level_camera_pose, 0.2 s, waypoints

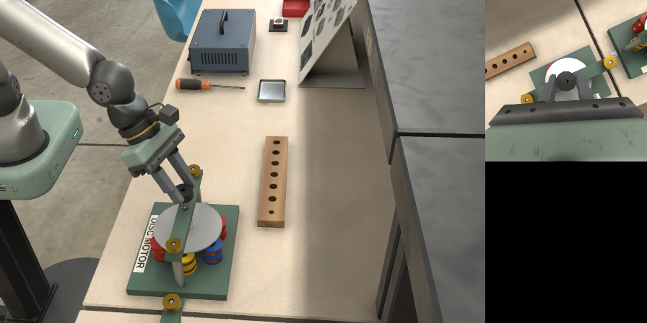R -132 617 675, 45 87 -21, -43 0 -90, 35. Camera 782, -3 64 77, 100 4 0
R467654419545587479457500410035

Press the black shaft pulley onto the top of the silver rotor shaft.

R466655419545587478457500410025
